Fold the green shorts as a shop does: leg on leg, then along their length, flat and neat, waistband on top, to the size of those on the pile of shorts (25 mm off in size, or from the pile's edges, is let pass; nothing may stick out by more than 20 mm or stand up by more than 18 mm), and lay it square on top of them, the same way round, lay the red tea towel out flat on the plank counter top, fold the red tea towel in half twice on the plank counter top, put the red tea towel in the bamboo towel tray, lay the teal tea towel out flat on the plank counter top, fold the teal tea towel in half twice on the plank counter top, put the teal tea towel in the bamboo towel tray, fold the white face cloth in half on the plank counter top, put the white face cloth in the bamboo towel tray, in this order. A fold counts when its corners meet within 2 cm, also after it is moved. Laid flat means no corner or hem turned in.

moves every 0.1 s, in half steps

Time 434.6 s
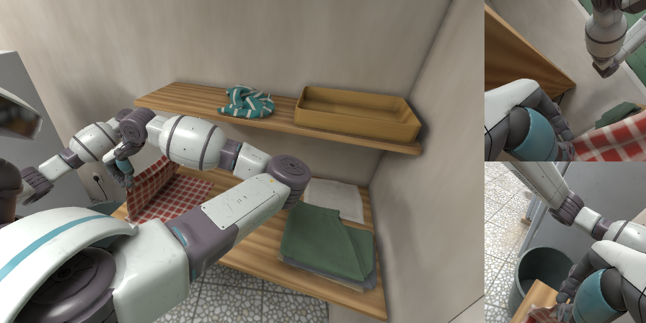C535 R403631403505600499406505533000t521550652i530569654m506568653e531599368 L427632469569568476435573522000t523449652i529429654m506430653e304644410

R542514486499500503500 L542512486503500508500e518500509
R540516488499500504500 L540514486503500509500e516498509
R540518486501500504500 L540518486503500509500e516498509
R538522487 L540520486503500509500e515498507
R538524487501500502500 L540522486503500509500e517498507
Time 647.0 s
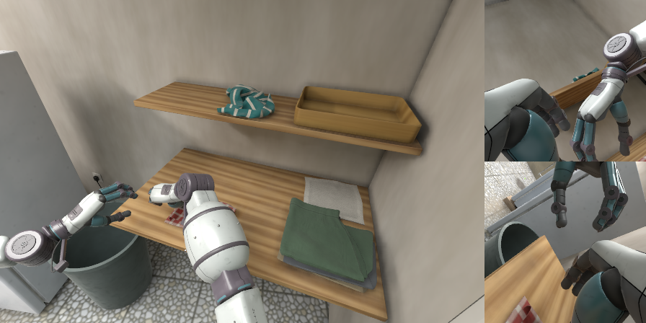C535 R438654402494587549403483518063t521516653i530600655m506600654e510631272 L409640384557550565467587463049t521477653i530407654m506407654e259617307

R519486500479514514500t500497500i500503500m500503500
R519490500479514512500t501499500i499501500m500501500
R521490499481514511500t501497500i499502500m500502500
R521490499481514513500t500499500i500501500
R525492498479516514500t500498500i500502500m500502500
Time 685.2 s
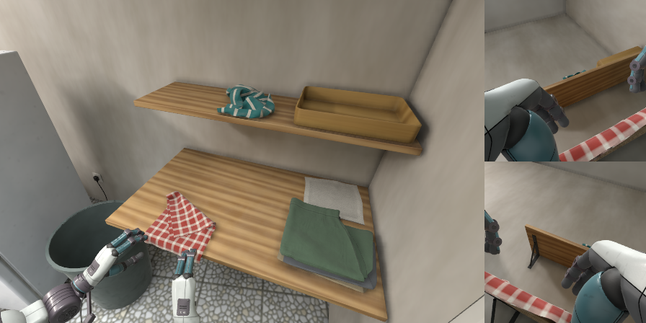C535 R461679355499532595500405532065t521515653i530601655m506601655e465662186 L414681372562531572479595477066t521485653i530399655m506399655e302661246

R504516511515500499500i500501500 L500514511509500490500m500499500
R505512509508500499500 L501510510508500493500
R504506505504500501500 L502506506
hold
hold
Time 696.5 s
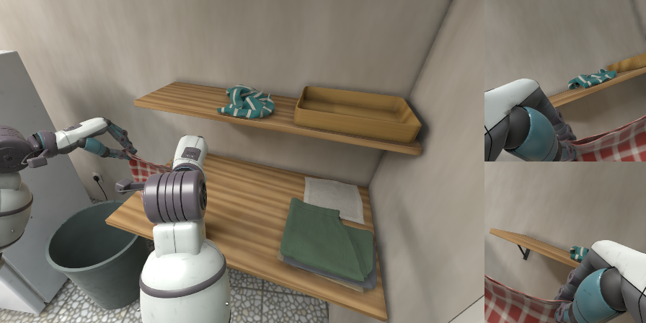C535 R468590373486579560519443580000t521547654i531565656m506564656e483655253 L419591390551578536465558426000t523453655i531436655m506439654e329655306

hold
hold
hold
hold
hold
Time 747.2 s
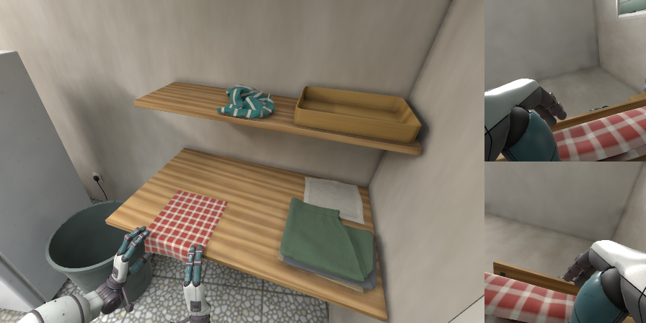C535 R466685366499480598500402480098t521499654i530616655m506618654e459667224 L417688383564479574514598515097t521500653i530383655m506383655e330666274

R496492489504500501500t500502499i500497499m500495500 L495496487t500497500i500503500m500504500
R494496483t500503500i500496500m500495500 L493500481501500497500m500501500
R494498483t500504500i500497500m500496500 L493502479501500497500t500492501i500506501m500503500
R495500485502500499500t500502500i500497500m500499500 L494500483t500499500i500503500m500503500
R496500489504500499500t500507500i500494500m500498500 L495500487504500499500t500498500i500503500m500505500
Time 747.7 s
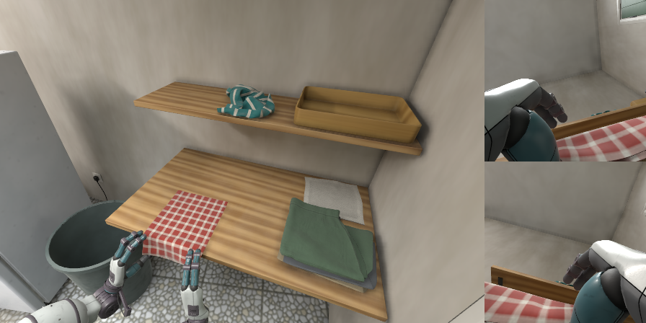C535 R464684362499478597500403478088t521503653i530611654m506612654e459667221 L416688379564477573515597517085t522494654i530389655m506388655e329666271

R496500489t500501500i500497500m500497500 L496502489t500499499i500502499m500505500
R497500491t500503500i500497500m500495500 L499502490i500503500m500505500
R497500491t500504500i500497500m500495500 L497500491t500497500i500504500m500505500
R497500492503500501500t500504500i500496500m500495500 L497500491t500495500i500505500m500504500
R498500494t500504500i500495500m500495500 L497500492m500504500
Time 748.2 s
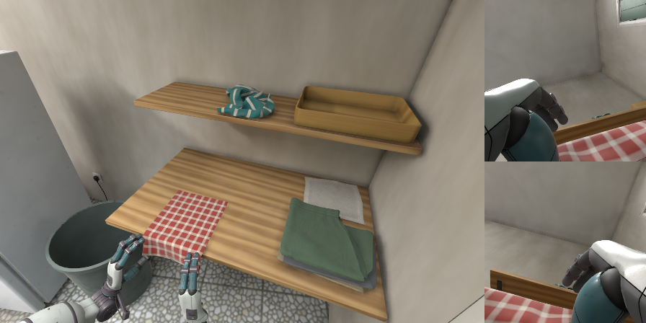C535 R464684360499476597500403476077t521508653i530606654m506606654e458667219 L415688377564476573516597518078t522492653i530393655m506395655e328666270

R499500496t500504500m500496500 L500500494t500496500i500504500m500503500
R499500496t500504500i500497500m500497500 L499500496t500496500i500504500m500503500
Rt500504500m500498500 L499500496t500498500i500502500m500501500
R499500498t500501500i500498500m500499500 Lt500492500i500505500m500503500
Rt500507500i500494500m500497500 Lt500498500i500501500m500501500
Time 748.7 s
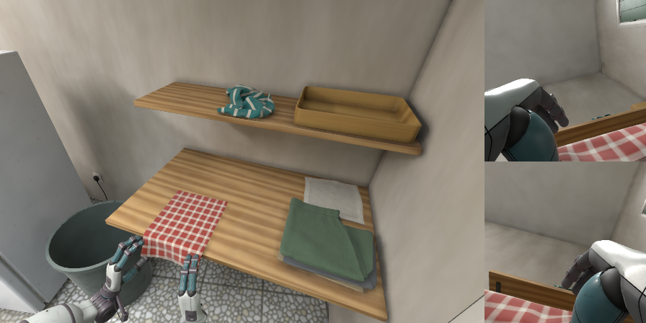C535 R463684359499476597501403476066t521514653i530600654m506601654e458667219 L415688375564476573516597518065t522485653i530399655m506399655e327666269

Rt500502500i500500501m500499500 L500500500t500496500i500503500m500502500
Ri500502500 Lt500502500i500499500m500499500
Rm500501500
hold
hold
R498502501t500502500i500498500m500498500 L500502500t500498500i500502500m500502500
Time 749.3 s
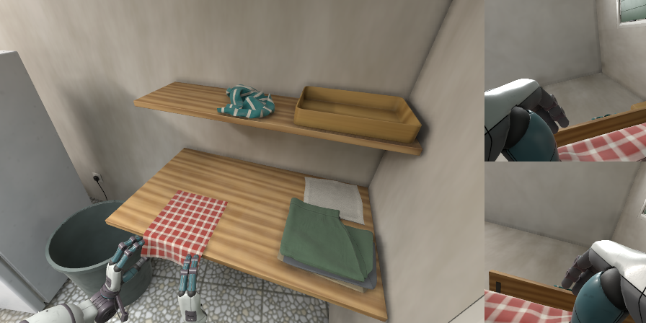C535 R463684359499476597501403476064t521516653i530601655m506600654e458667219 L415688375564476573516597518064t522484653i529400655m506399655e327666269

R499504503t500503500m500499500 L500504500t500497500m500501500
R501506502t500509500i500495500m500497500 L503506501t500491499i500505499m500503499
R501506502t500502500i500498500 L503506501t500498500i500502500m500503500
R501506502t500503500i500495500m500495500 L503506501t500497500i500505500m500505500
R499506503t500504500i500495500m500495500 L501506502t500497500m500504500
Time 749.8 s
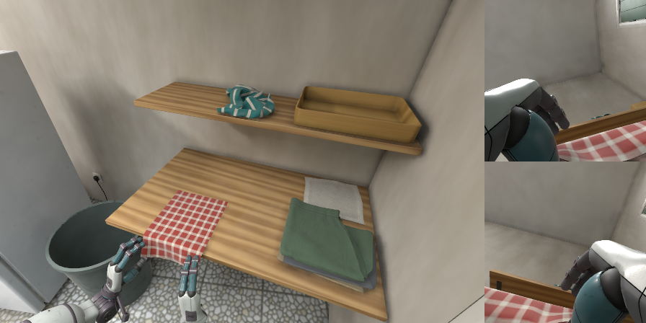C535 R463685359499475597501403475055t521521654i530597655m506597654e458667220 L415689375564476573516597518055t522479653i529404654m506403654e328666269

R500506500t500504500i500495500m500495500 L501506502i500505500m500505500
R500506500t500504500i500495500m500495500 L501506502t500497500i500505500m500505500
R501506502t500504500i500495500m500495500 L500506500t500497500i500505500m500505500
R499506503t500504500i500495500m500495500 L500504500t500497500i500505500m500505500
Rt500505500i500495500m500495500 L501504502t499496500i500504500m500505500
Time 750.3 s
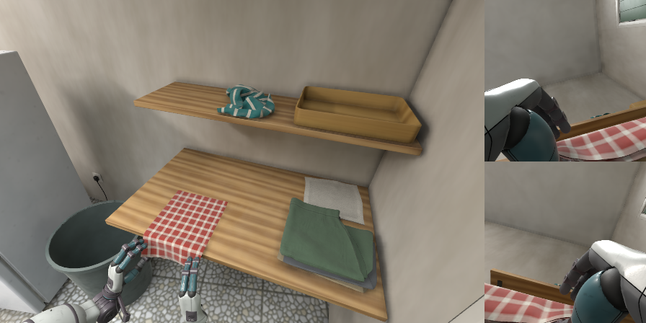C535 R463687360499475597501403475041t522527654i530588655m506589654e457667222 L415690376564476573516597518043t522474653i529412654m506411654e329666270

R500504500t500502500i500499500m500499500 L501504502i500504500m500505500
R501504502t500508498i500495499m500498499 L501504502t500496500i500504500m500505500
R501504502t500503500i500497500m500497500 L501504502t500496500i500504500m500505500
R501504502t500504500i500496500m500496500 L501504502t500496500i500505500m500505500
R501504502t499502501i500497501m500496501 L503504501t500495500i500505500m500505500
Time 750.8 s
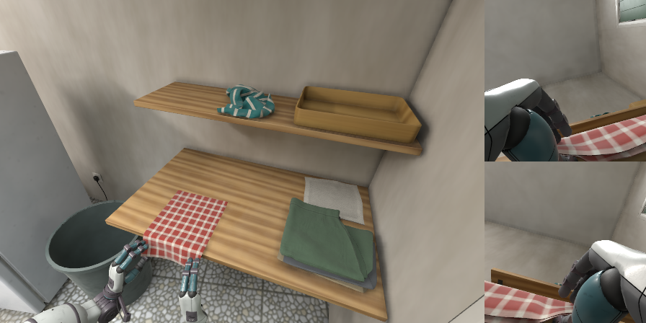C535 R463688360499476597501403476028t522534653i530582654m506583654e457667223 L415692376564476573516597518029t521468653i529419654m506420654e330666271

R499504503t500504500i500496500m500495500 L503504501i501504500m500504500
Rt500505500i500495500m500495500 L503504501t500495500i501504500m500504500
R501504502t500505500i500494500m500495500 Lt500496500i500504500m500504500
R501504502t500505500i500495500m500495500 L501504502t500495500i500505500m500505500
R501504502t500505500i500495500m500495500 L501504502t500496500i500504500
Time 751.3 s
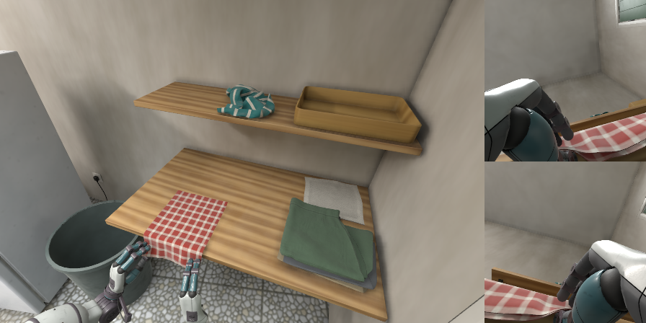C535 R463689360499475597501403475014t522540653i530574655m506576655e457667224 L416693376564476573516597518015t522462653i530426655m506426655e331666272

R498506501t500505500i500495500m500495500 L501504502t500495500i500505500m500504500
Rt500505500i500494500m500495500 L500504500t500495500i500505500m500505500
R499504503t499505500i500494500m500495500 L500504500t500495500i500505500m500505500
R501502502t499505500i500494500m500494500 Lt500495500i500506500m500505500
Rt500505500i500493500m500494500 Lt500495500i500506500m500505500
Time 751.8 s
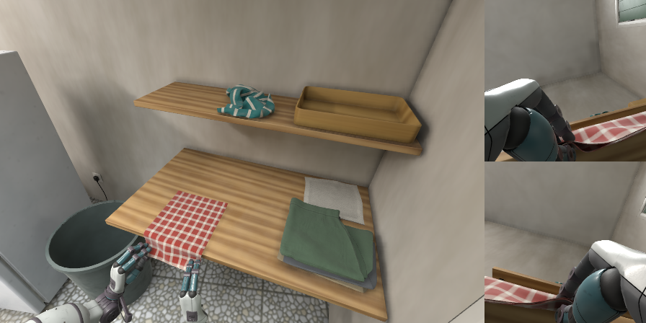C535 R463690361499475597501403475000t521547654i530567656m506568655e457667225 L416693377564476573516597518001t522455653i530433655m506433655e332666273

Rt500507499m500494499 Lt500495500i500506499m500506500
Rt500506499m500498499 L500502500t500493499m500506499
Rt501514496i499491497m500496498 Lt500491498i499507498m500504498
Rt502521493i499486495m500494497 Lt501483495i499512496m500506497
Rt502524492i499484494m500493497 Lt502477492i499516494m501508496
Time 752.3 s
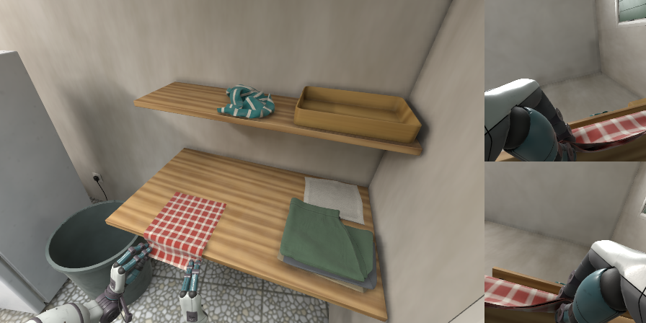C535 R463690361499476597501403476000t521546655i530565655m506564655e457667225 L416694377564476573516597518000t522455654i530436655m506437655e332666273

Li499516494
hold
Rt502524492
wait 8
R499496496495500498500 L499496496499500503500
R497492492491500493500 L499490492499498509500
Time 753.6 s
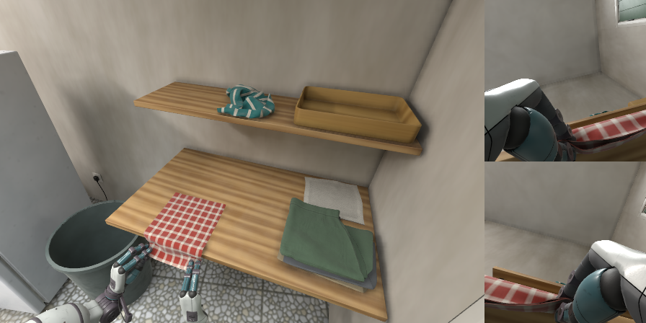C535 R463690361499476597500403476000t521547655i530565656m505562654e457667224 L416694377564476573516597518000t522454654i531436655m507439655e331666272

R495486485488502489500 L497482486497498516500
R494478483483504487500 L497472484495496521500m500505497
R495472485479504488500e521494421 L495466487492496524500
R499462490476502491500e524492422 L497456491487498524500
R501454496472500499500 L499446496479500520500
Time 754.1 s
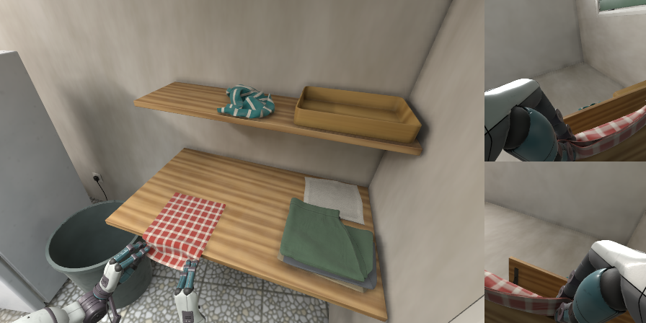C535 R462684358500493600490401493000t521547655i530565656m505562654e461666206 L415687374565493576497599512000t522454654i531436655m506439654e316665260

R502446499470500506500 L499438498473500514500
R502438499470500511500 L500432500470500511500
R502434499470500512500 L501430502472500510500
R503434503474500511500 L502430506474500509500
R504434511475500509500 L503430509475500509500
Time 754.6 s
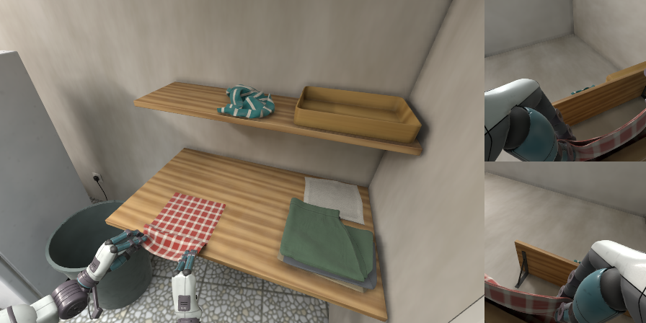C535 R462670358499519598498402519000t521547655i530565656m505562654e464663190 L416672374564519574486598487000t522454654i531436655m506439654e304662250

R507434521477500508500 L507430519477500508500
R511430526479500507500 L509430525479500507500t502478492
R512432528479500507500 L507430527479500505500
R509430526479500507500 L509428526479498505500
R508430523479500507500 L508430523479498507500
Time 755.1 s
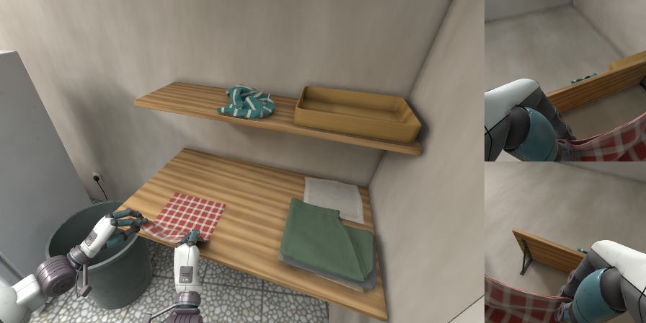C535 R464653364497539592504408539000t521547655i530565656m505562654e467663191 L418654380562538568480592467000t522454654i531436655m506439654e303662250

R509430520481500507500 L507430519481500507500
R508430518483502506500 L506430517483500506500
R506428517483502506500 L504430518483500506500
R505428515483500506500 L504428518483500506500
R506426517483500506500 L503428516483500506500e539510533
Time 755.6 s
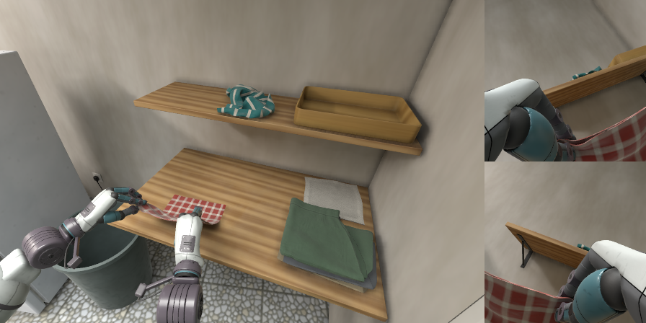C535 R466636368494553585510416553000t521547655i530565656m505562654e468664200 L419637385560552561474584453000t522454654i531436655m506439654e308664257

R505430515483500506500 L505430513483498506500e545510537
R505430513483500506500 L506430511483498506500e541506545
R505428509483500506500 L502428512483498506500e539502556
R503426508483500506500 L501428510483500506500e539500563
R503430508483500506500 L502430506483500506500
